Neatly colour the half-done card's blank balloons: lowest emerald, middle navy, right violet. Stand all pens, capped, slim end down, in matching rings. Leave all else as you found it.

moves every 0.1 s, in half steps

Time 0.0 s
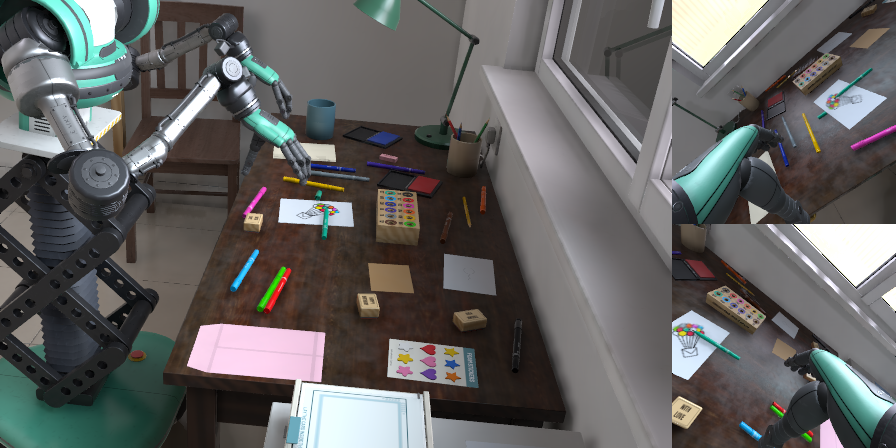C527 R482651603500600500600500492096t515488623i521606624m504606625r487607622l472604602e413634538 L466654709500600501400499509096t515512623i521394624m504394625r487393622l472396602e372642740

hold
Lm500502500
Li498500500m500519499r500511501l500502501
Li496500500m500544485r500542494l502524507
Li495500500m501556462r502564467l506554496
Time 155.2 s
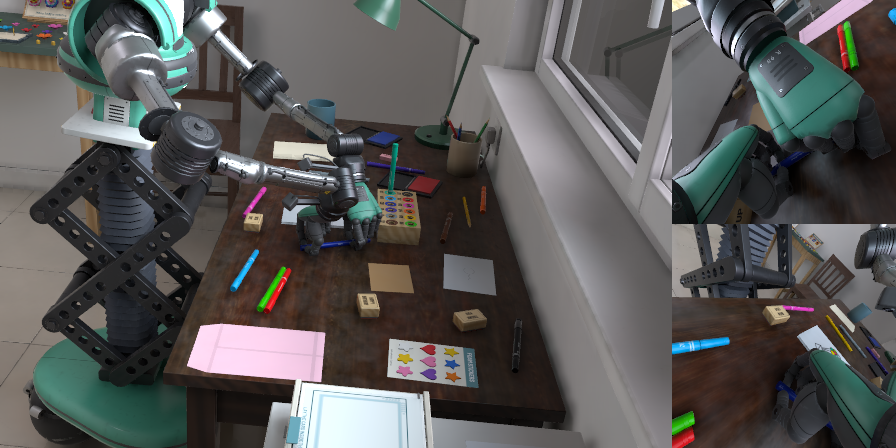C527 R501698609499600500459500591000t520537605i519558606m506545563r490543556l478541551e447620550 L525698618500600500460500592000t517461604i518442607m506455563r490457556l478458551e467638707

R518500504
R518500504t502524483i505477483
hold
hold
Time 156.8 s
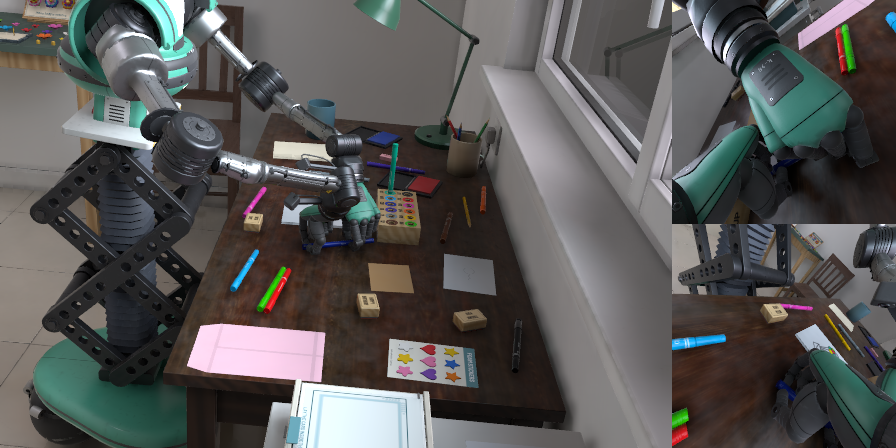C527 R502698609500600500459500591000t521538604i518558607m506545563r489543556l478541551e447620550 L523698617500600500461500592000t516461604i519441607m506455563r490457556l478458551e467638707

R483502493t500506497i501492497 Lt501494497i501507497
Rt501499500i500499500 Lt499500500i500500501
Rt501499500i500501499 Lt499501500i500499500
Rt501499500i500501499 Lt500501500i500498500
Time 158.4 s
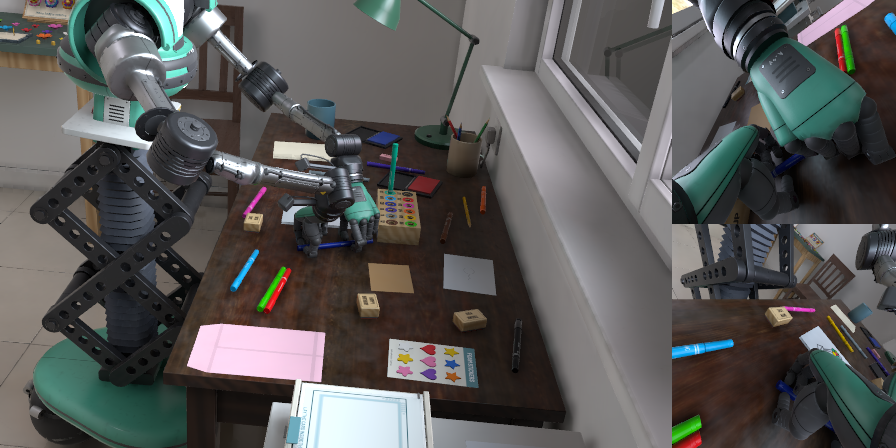C527 R500698608500600500460500591001t518536603i519561604m506544571r490541562l479539556e446620549 L523698617500600500461500592015t517473606i517430608m506457574r490460565l478461560e467638707

Rt499489504i498508505m500500502r500500502l500500502
Rt499487504i498509504m500500502
Rt500494501m500500502r500500502l500500501 Li500501501
Li500501500
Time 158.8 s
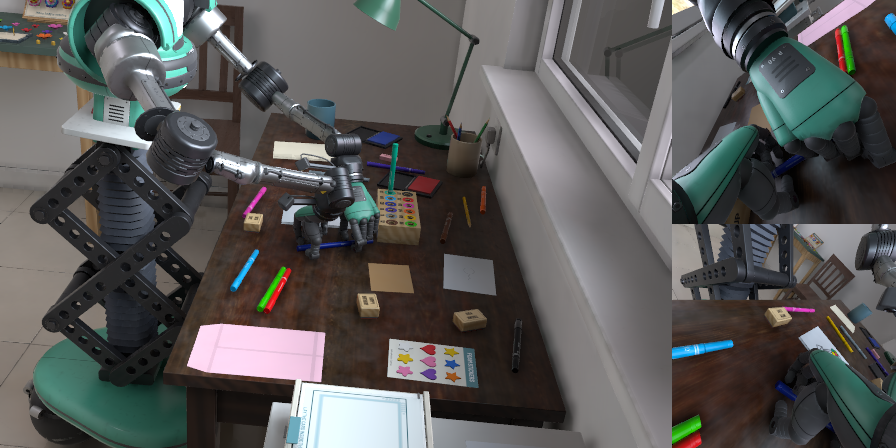C527 R500698608500600500460500591015t517525606i517567607m506543573r490541564l479539558e446620549 L523697617500600500461500592015t517473606i517431608m506457574r490460566l479461560e467638707

hold
R500496500 L500498503i500501500
R500486500t500501501i499502502 L498492501
R496478498t500501500 L500486500i500501500
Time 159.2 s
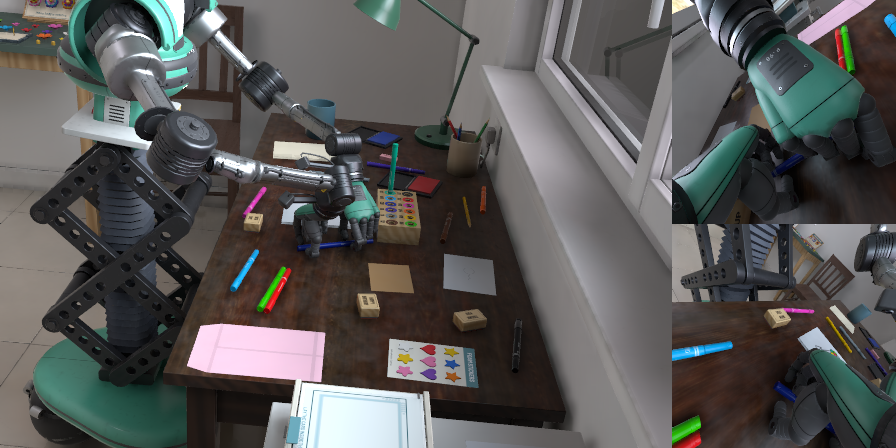C527 R500696608500600500459500591017t517525607i517570609m506543574r490541566l478539559e446619549 L523697617500600500461500592014t517473606i517432608m506457574r490460566l479461560e467638707

R490476497i500498500 L499484498
R486482490503500490500t500502499i501497498e479480478 L493490497
R485490486508500480500t500510497i502489495m500500498r500500499l501500499 L487496495
R484498482510500473500t500503500i501496499m499500500r500500501l501500500 L474500491
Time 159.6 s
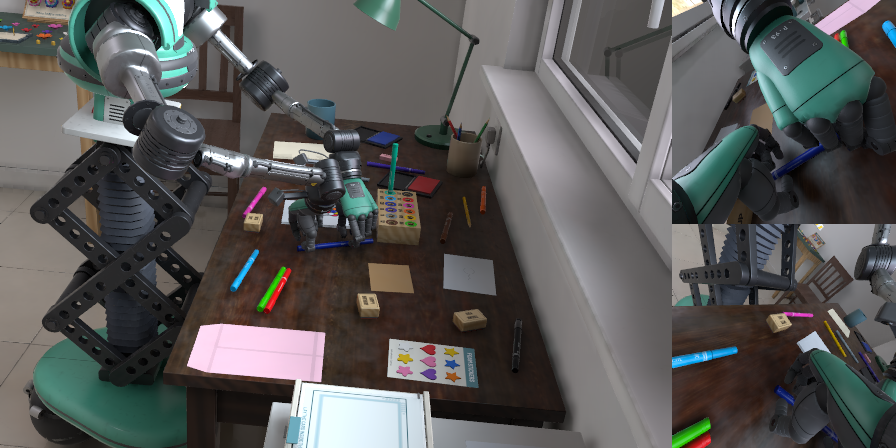C527 R498693606509600504460500591009t517530605i518564606m506543574r490541565l479539559e441616544 L522695617500600500461500592014t517473606i517432608m506457574r490460566l479461560e467638708

R483502483512500472500t500506498i501493498m500500499r500500499 L465498486
R486500483512500469500t500495501i499502502m500500501r500500501l500500501 L460498485
R486500483512500469500t500498500i500499500 L457500484
R486502483512500469500t500498501i499503501 L461502486
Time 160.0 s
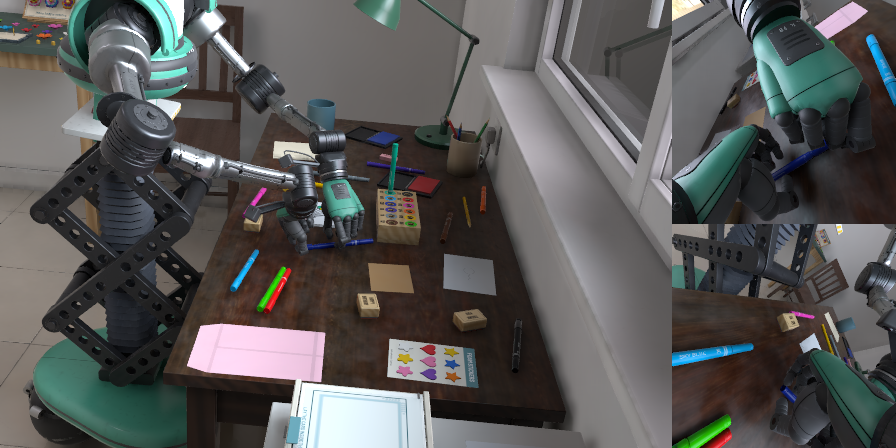C527 R496693603530595512460501592010t517528606i518563607m506543574r490541566l479539560e430612538 L514695613500600500461500592014t517473606i517432608m506457574r490460566l479461560e465640709

R487502485512500472500i500502501 L467500489
R490506490509500481500 L481500494
R495512496
R500510500
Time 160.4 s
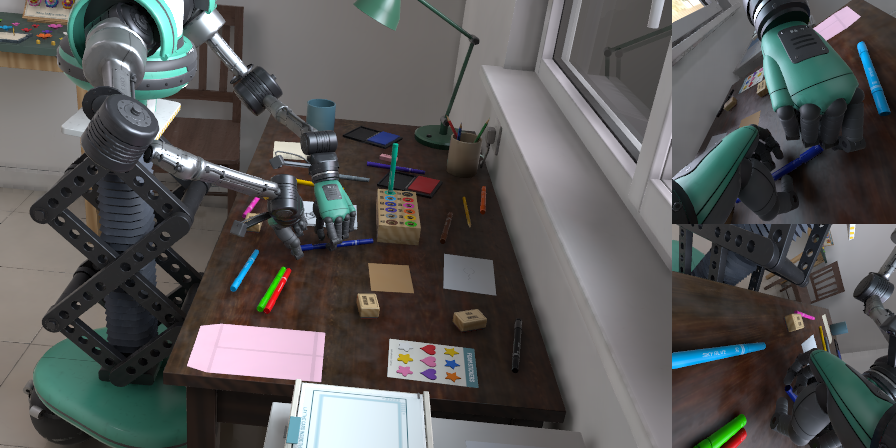C527 R494694601540590517460501592010t517529606i518565608m506543574r490541566l479539560e424610535 L510695612500600501461499592014t517473606i517432608m506457574r490460566l479461560e464642709

R500506500500500500500 L500500500
hold
hold
hold
hold
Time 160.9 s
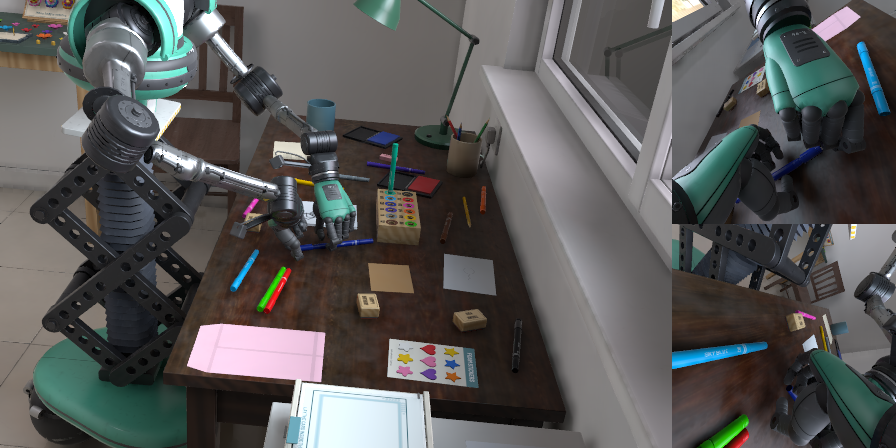C527 R494695601540590517460501592010t517529606i518565608m506543574r490541566l479539560e424610536 L510695612500600501461499592014t517473606i517432608m506457574r490460566l479461560e464642709

L502506499
L500512497
L499512498499502498500
L499508498
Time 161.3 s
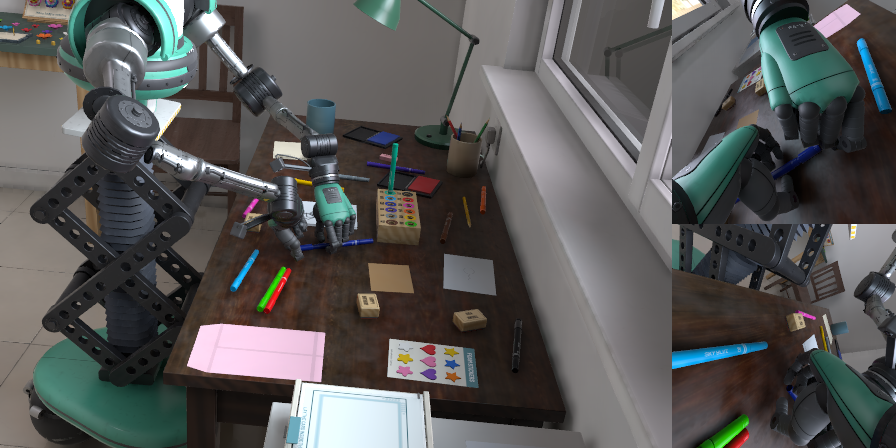C527 R494695601540590516460501592010t517529606i518565608m506543574r490541566l479539560e424610536 L510697612500600500461500592014t517473606i517432608m506457574r490460566l479461560e463642708

L500504500
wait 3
L500502500
hold
hold
L498502501t500499500
Lt500493497i501507497m500500499r500500499l500500499
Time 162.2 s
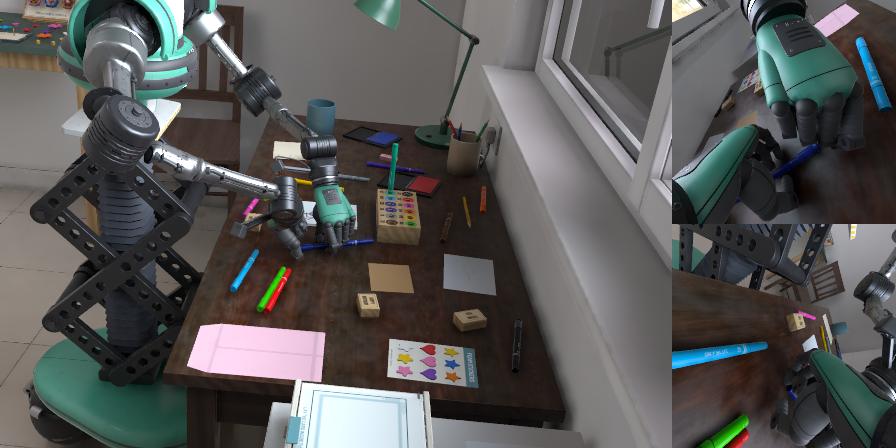C527 R494695601540590516460501592010t517529606i518565608m506543574r490541566l479539560e424610536 L510697612501600500462500592013t517473606i517433608m506457574r490460566l479461560e463642708

Lt501484493i503516492m500500497r500500497l500500497
Lt503476488i505523487l501500497
L500500500t503480490i504518490m500500497r500500497
Lt502485493i502513494m500500497r500500497l501499497
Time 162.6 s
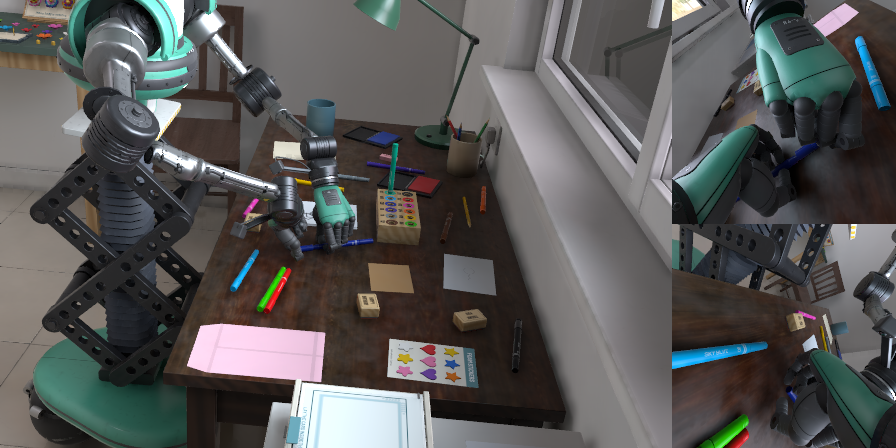C527 R494695601540590516460501592010t517529606i518565608m506543574r490541566l479539560e424610536 L510698612501600500462500592001t518465604i519442604m506457571r490460563l479461557e463642708

L500502500t501488494i501509497m500500497
Lt499495497i500506498m500500497r500500497
Lt499500499i497502499m500500497r500500497l500500498
Lt500504501i499499500m500500497l500500498
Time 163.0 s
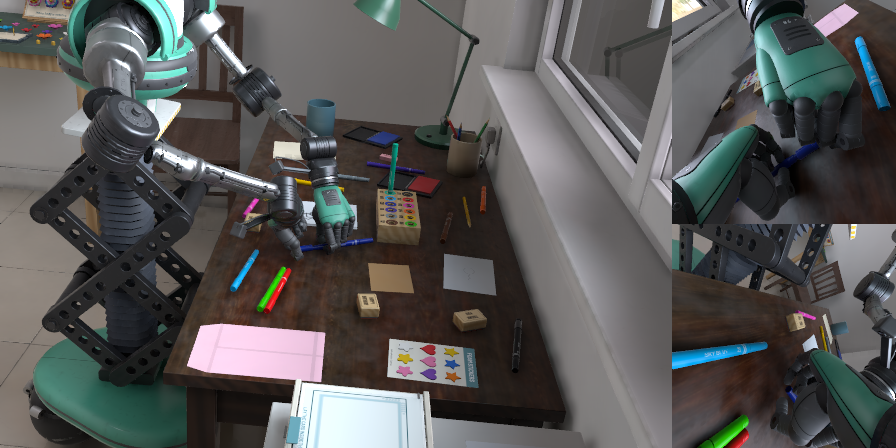C527 R494695601540590516460501592010t517529606i518565608m506543574r490541566l479539560e424610536 L510698612501600500462500592000t518463604i519441606m507457567r490460560l479460554e463642708

Lt500504502i500498501m500500497r500499497l500500498
Lt500504502i499497501m500499498r499499499l500499499
Lt500500501i500500501m500499501r499498501l500500501
Lt500501501i499497502m500500503r500499503l500500502
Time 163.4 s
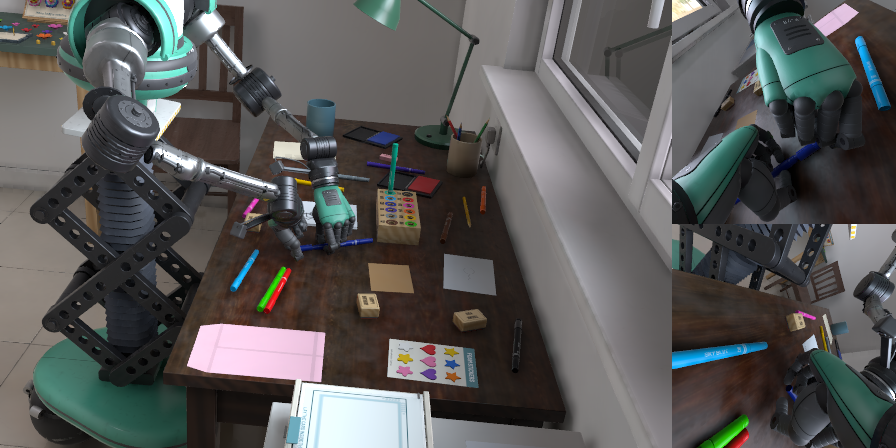C527 R494695601540590516460501592010t517529606i518565608m506543574r490541566l479539560e424610536 L510698612501600500462500592004t518467605i518440606m507456565r490459558l478459553e463642708

Lt500502501m500500504r500500504l500501503
Lm500501504r500501504l501501503
L500500500m500500504r500501503l501501503
L500498500r500500503
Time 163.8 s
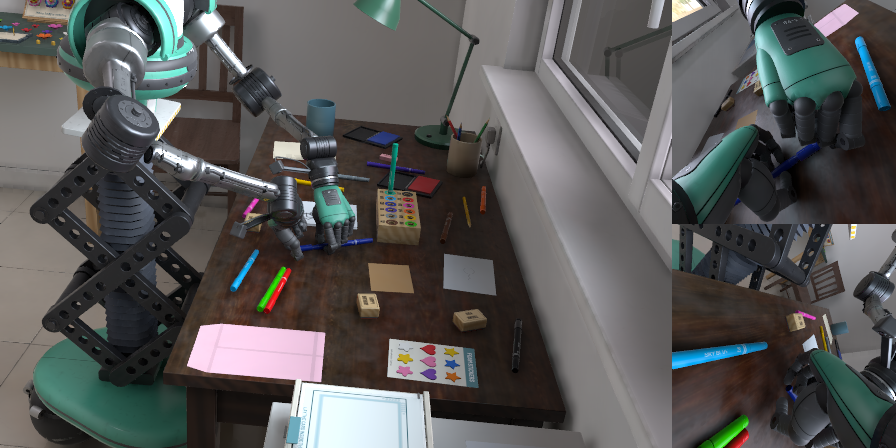C527 R494695601540590516460501592010t517529606i518565608m506543574r490541566l479539560e424610536 L510698612501600500462500592006t518468606i518439607m507457570r490459562l479461556e463642708

Lt501492497i501506498r500500501
L500498500t502482492i503515493m500500499r500500499l500500499
Lt503474485i505523485m500500497r500500497l500500498
Lt503476485i504522485
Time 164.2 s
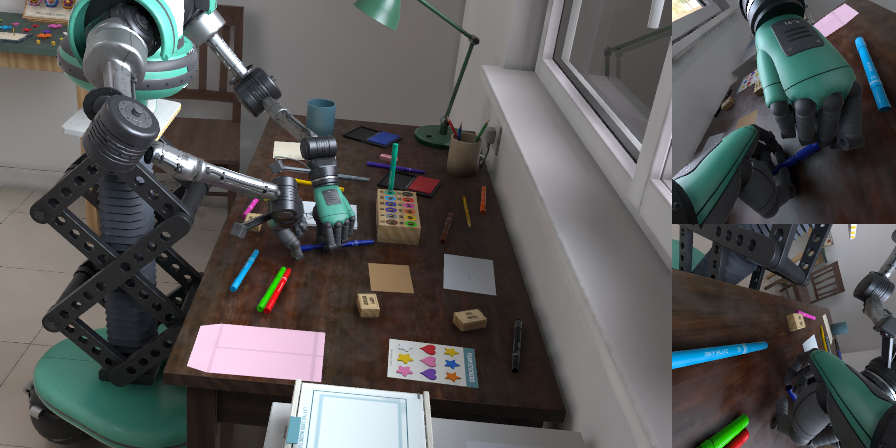C527 R494695601540590517460501592010t517529606i518565608m506543574r490541566l479539560e424610536 L510698612501600500462500592000t518463604i520442606m507456570r490459562l479461556e463642708

Li504522484m500500497r500500497l501499498
Lm500500497r500500497l501499498
Lm500500497l501499498
Lm500500497r500499497l500500498
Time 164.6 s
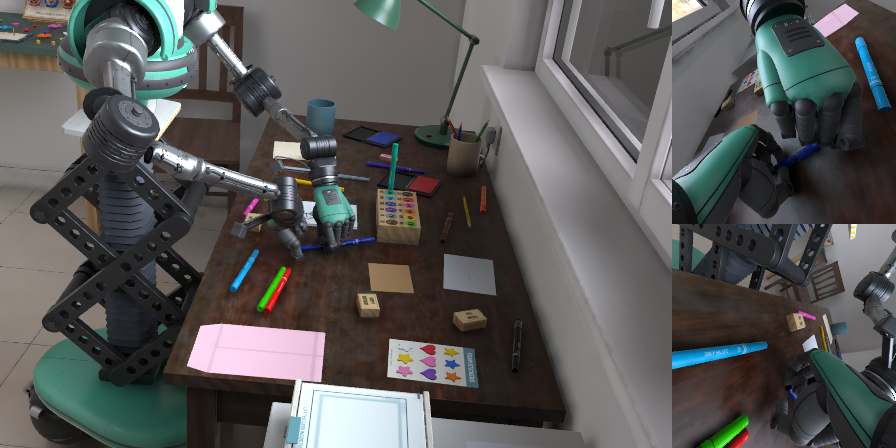C527 R494695601540590516460501592010t517529606i518565608m506543574r490541566l479539560e424610536 L510698612501600500462500592000t517461604i518442607m507456566r490459559l479460554e463642708

hold
L500502500m500499498l500499498
L500508500
L500512500i505523482r499499499l500499499
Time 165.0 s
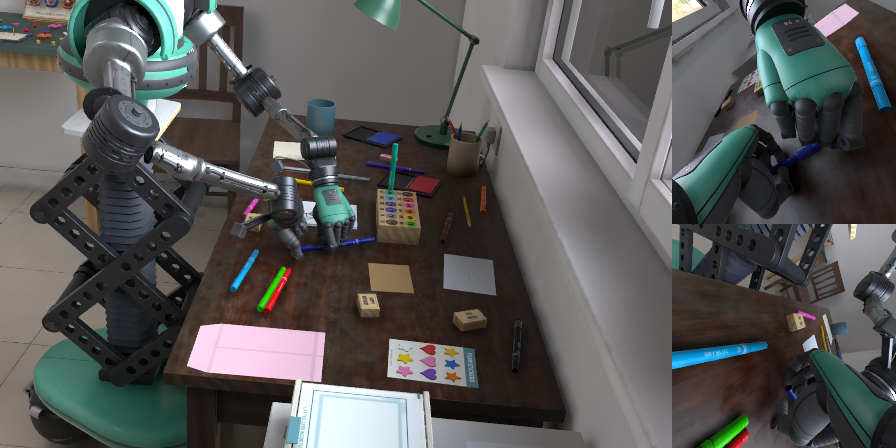C527 R494695601540590516460501592010t517529606i518565608m506543574r490541566l479539560e424610536 L510698612501600500462501592000t517461604i518442607m507455564r490458557l479459552e463642708

L500516503
L500518503501500502500
hold
L498518501t504479486i505522484m500500499r500499499
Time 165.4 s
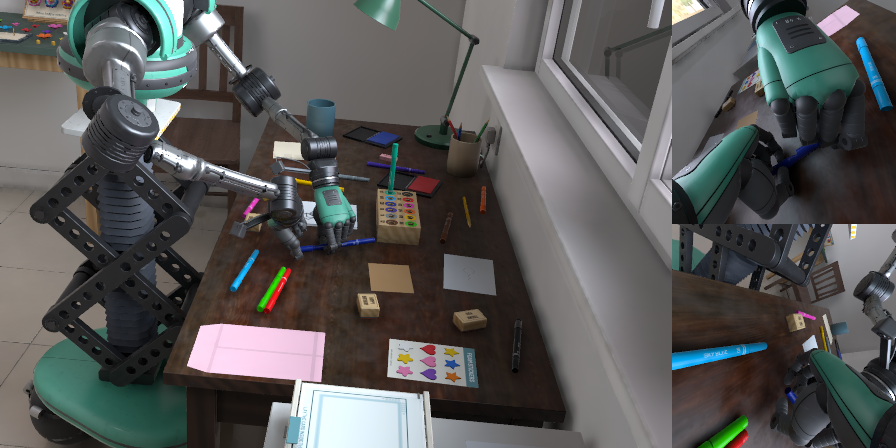C527 R494695601540590516460501592010t517529606i518565608m506543574r490541566l479539560e424610536 L511698612501600499462502592000t517461604i519442606m507455563r490458556l478459551e463642708

hold
hold
L500518503
hold
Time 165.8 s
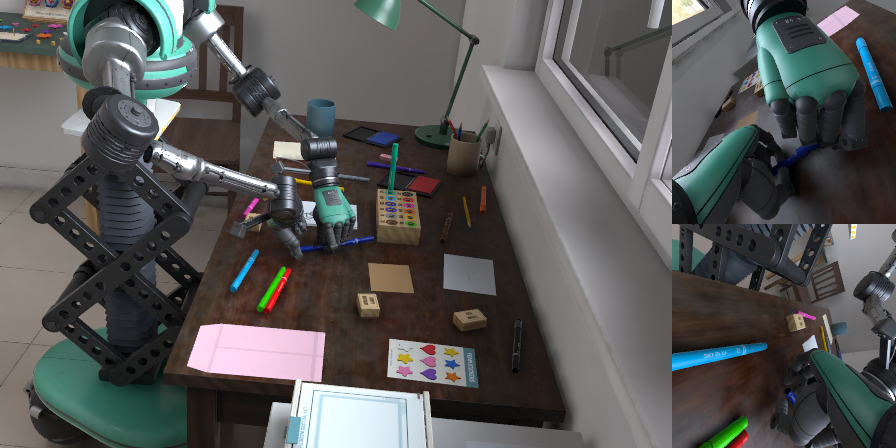C527 R494695601540590516460501592010t517529606i518565608m506543574r490541566l479539560e424610536 L511698611501600498462502592000t518462603i519442606m507455562r490457556l478459551e463642708

R504502499
R508504501 L500520503
R511506502
R514508502
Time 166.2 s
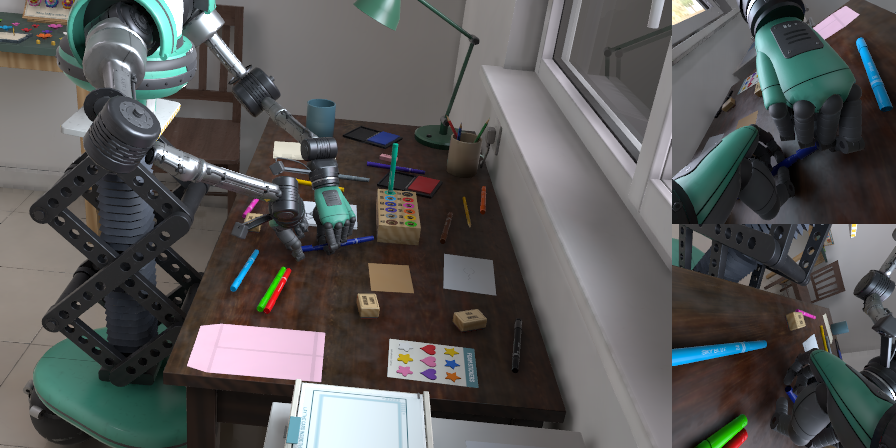C527 R495695602540590516460501592010t517529606i518565608m506543574r490541566l479539560e425611536 L511698611501600498462502592000t518462603i519442605m507455562r490457556l478459551e463642708

hold
R507504500
hold
hold
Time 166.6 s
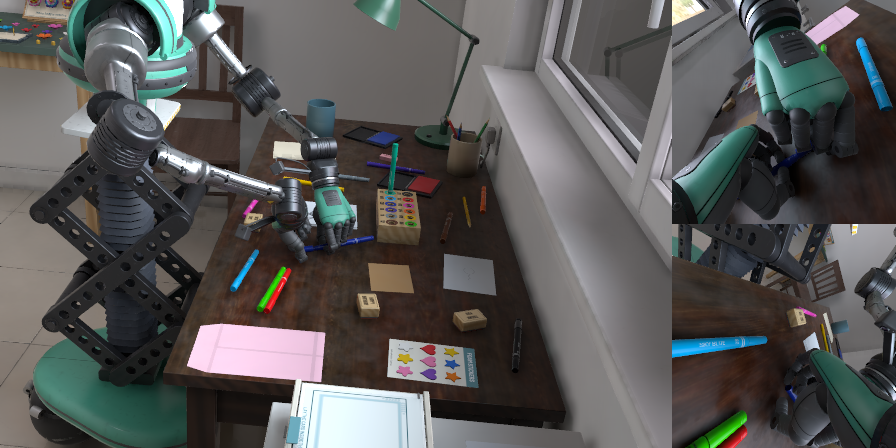C527 R496696602540590516460501592010t517529606i518565608m506543574r490541566l479539560e426612537 L511698611501600498462502592000t518462603i519442605m507455562r490457556l478459551e463642708

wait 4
R503500498
hold
hold
R502502499
hold
hold
hold
R502502499
hold
hold
R502502499
R502504499
hold
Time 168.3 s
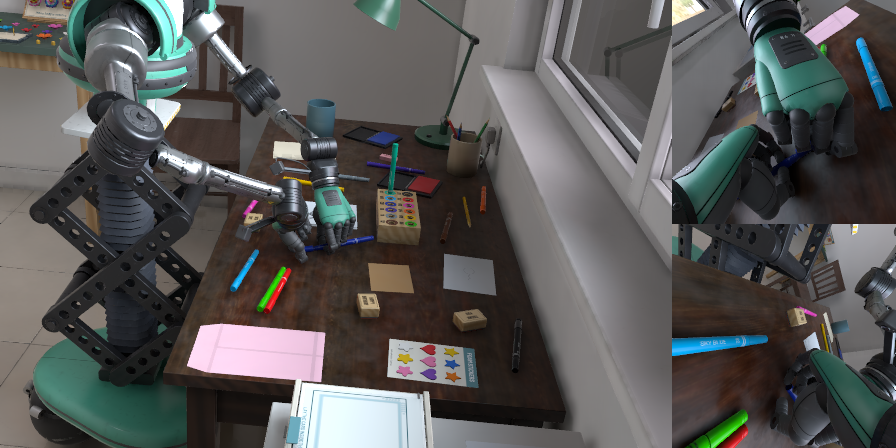C527 R497697602540590516460501592010t517529606i518565608m506543574r490541566l479539560e426613537 L511698611501600498462502592000t518462603i519442605m507455562r490457556l478459551e463642708

hold
hold
R504500499
R507500500
R508500501i499500500
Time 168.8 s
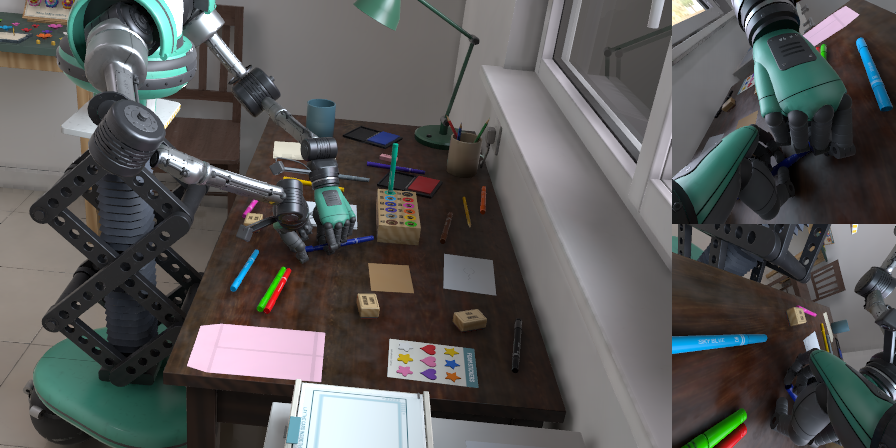C527 R497697602540590516460501592010t517529606i518565608m506543574r490541566l479539560e426613537 L511698611501600498462502592000t518462603i519442605m507455562r490457556l478459551e463642708

R508500501499500498500
R508500501
R508500501
R510502500
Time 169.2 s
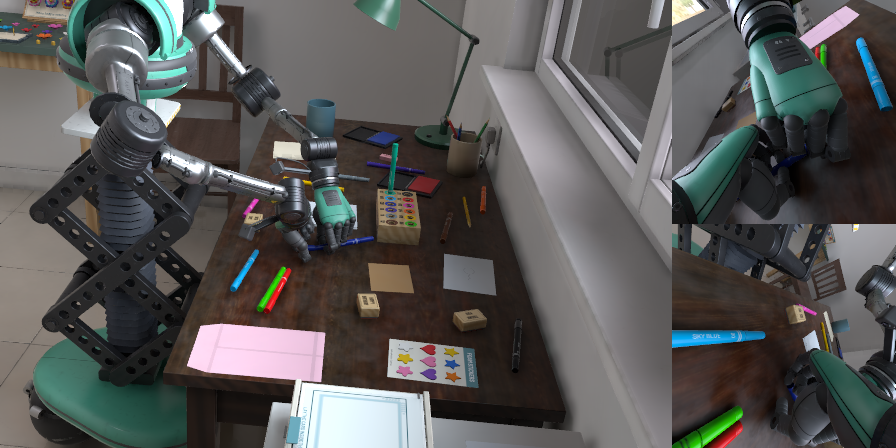C527 R498696603541590516460502592010t517529606i518565608m506543574r490541566l479539560e427613537 L511698611501600498462502592000t518462603i519442605m507455562r490457556l478459551e463642708

R511502502
R511502502
R510500503
R508500501
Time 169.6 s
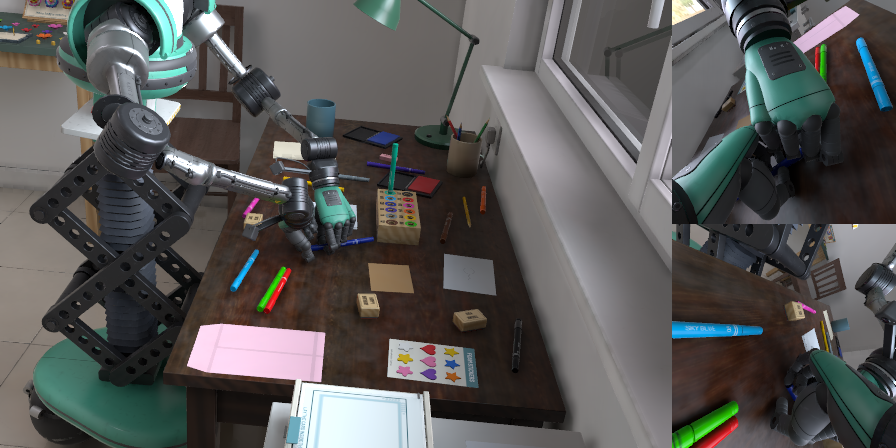C527 R500696603541590516460502592010t517529606i518564608m506543574r490541566l479539560e428614538 L511698611501600498462502592000t518462603i519442605m507455562r490457556l478459551e463642708

R508502501
R508502501
R508502501
R511500502
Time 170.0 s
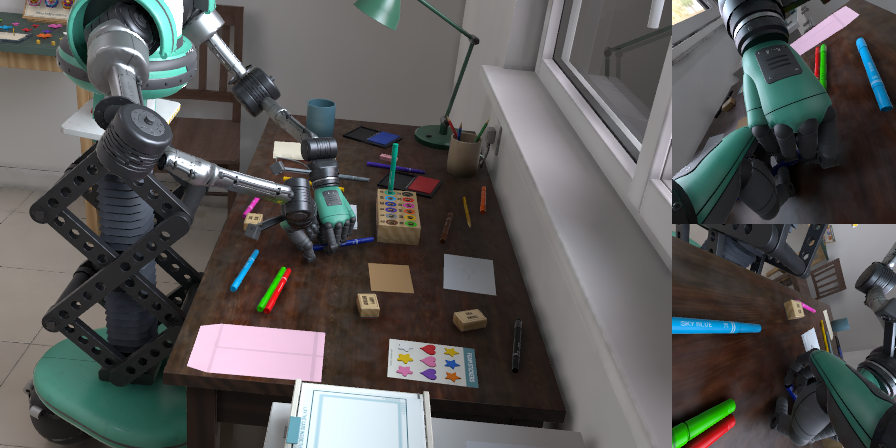C527 R501697604541590516460502592010t517529606i518564607m506543574r490541566l479539560e429615539 L511698611501600498462502592000t518462603i519442605m507455562r490457556l478459551e463642708

R514500502
R514500502
R514500502
R517500503i500501501
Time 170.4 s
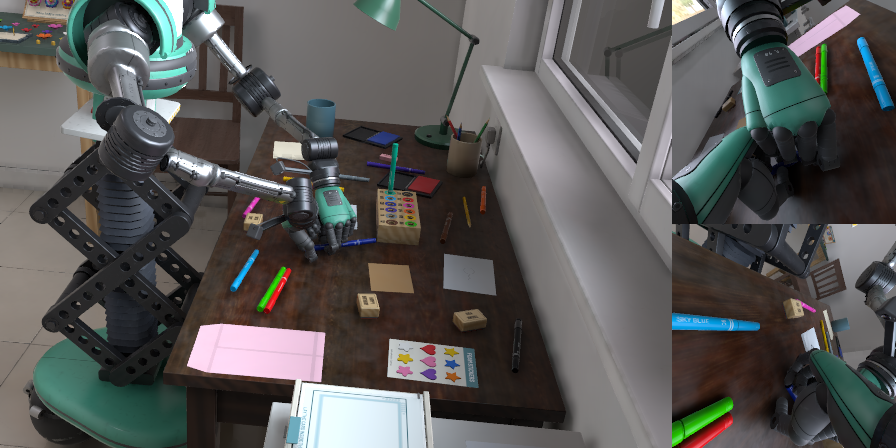C527 R502697604540590516459502591009t517529606i518564607m506543574r490541566l479539560e430615539 L511698611501600498462502592000t517461603i519442605m507455562r490457556l478459551e463642708

R518500502 L495520503
R520498503i499501502
R520498503
R521498505i498501503 L492522503
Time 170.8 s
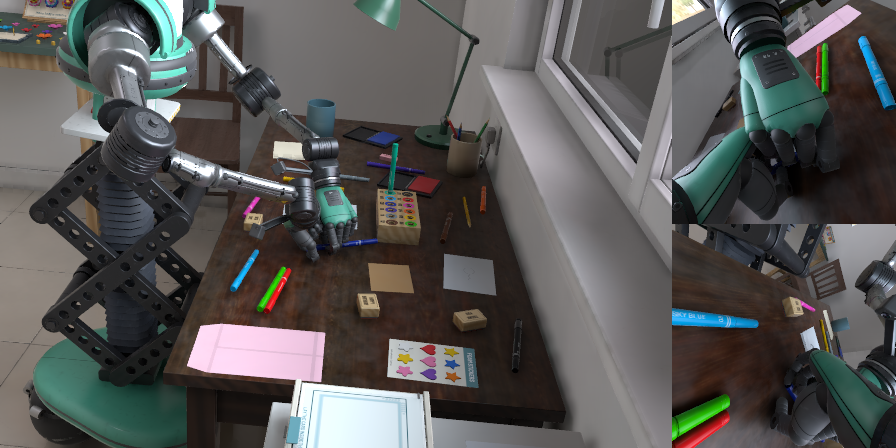C527 R502697605540590516459502591009t517529606i519564606m506543574r490541566l479539560e431616539 L511698612501600498461502592000t516461603i519442605m507455562r490457556l478459551e463642708

R522498504
R524498503i498502504
R502502499500500500500
hold
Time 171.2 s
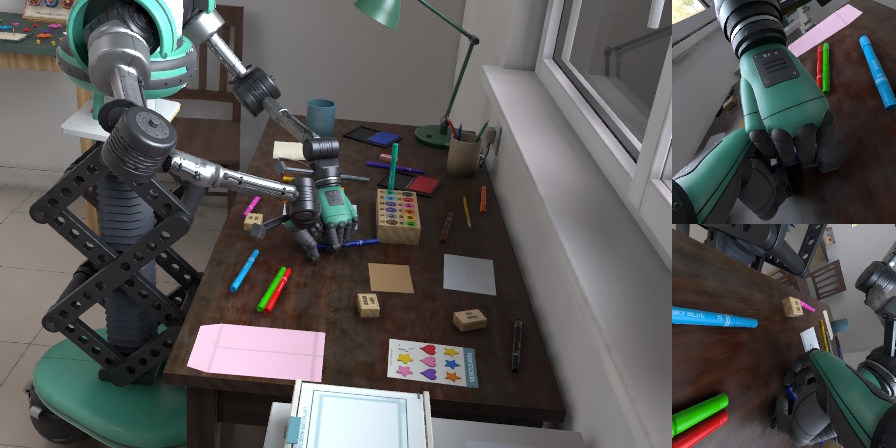C527 R503697605540590517459502591009t517529606i518564607m506543574r490541566l479539560e431616540 L512698612501600498461502592000t515461603i519442605m507455562r490457556l478459551e463642708

R503502500i498503503
Ri498503503
hold
Ri498504503
hold
R508502501502502499500
R511500502502504499500
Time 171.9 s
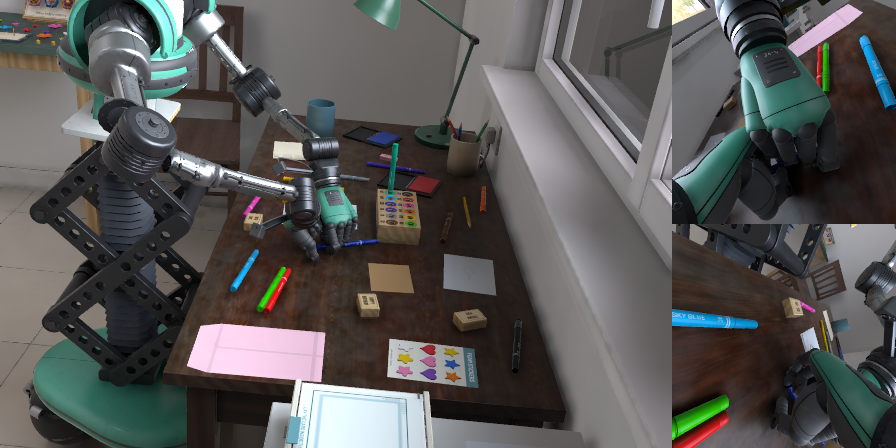C527 R502697605540590517459501591009t517529606i518564608m506543574r490541566l479539560e430616540 L512698612501600498461502592000t516461603i519442605m507455562r490457556l478459551e463642708

R512500503i498504502
R516500506500504497500i498505502
R519500506
R521500505
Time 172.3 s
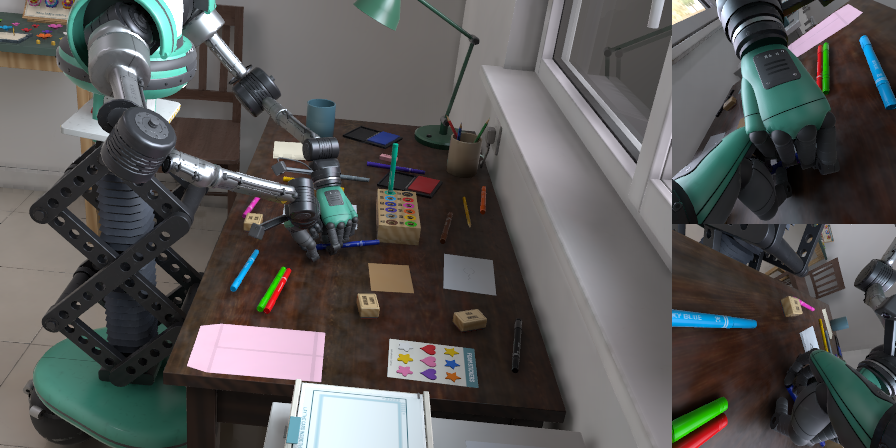C527 R502697605540590516460501592010t517529606i518564607m506543574r490541566l479539560e430616540 L512698612501600498461502592000t515461603i519442605m507455562r490457556l478459551e463642708

R522498504
R523498505i498504504
R526498506
R526498506
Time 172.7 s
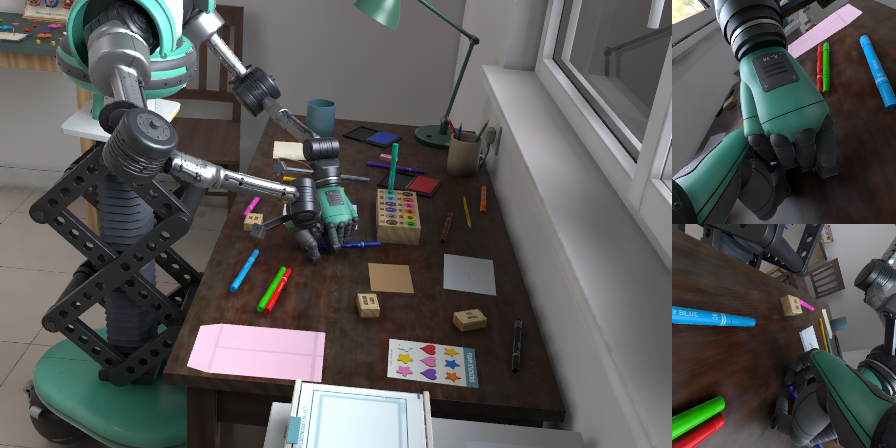C527 R503697606540590517460501592010t517529606i518564606m506543574r490541566l479539560e431617540 L512698612501600498461502592000t513461602i519442605m507455562r490457556l478459551e463642708

R528498505
R530498503i497505505
R530498503 L486524500
R532498504t500500501
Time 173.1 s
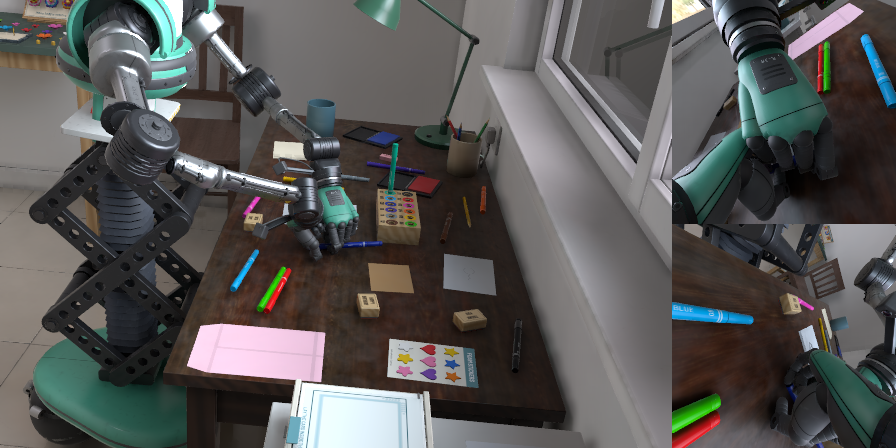C527 R504697606540590517460501591010t517529606i518565606m506543574r490541566l479539560e432617541 L512698612501600498461502592000t513460602i519442605m507455562r490457556l478459551e463642708

R532498504i498503503
R535498504t501503499i500498501m500500499r500500499l500500499
R535498504t501506498i501494499m500500497r500500497l501500497 Li505521486
R535498504t501509497i500491498
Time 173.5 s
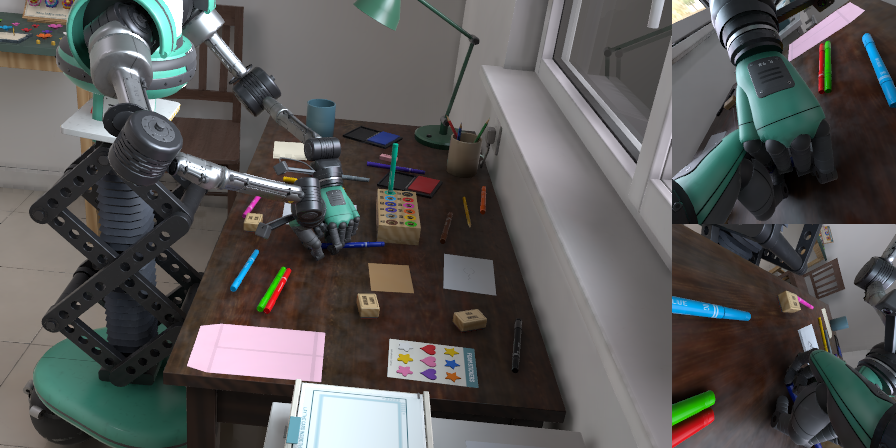C527 R505697607540590517459501591007t518532605i519565605m506543573r490541565l479539559e433618541 L513698612501600498461502592000t511460602i519442605m507455562r490457556l478459551e463642708

R534496503t501508497i500492499m500500497r500500497
R528496502t499495502i498503504m500500502r500500502l500500502
R530494501i497507506r500500502
R531496502i497509507
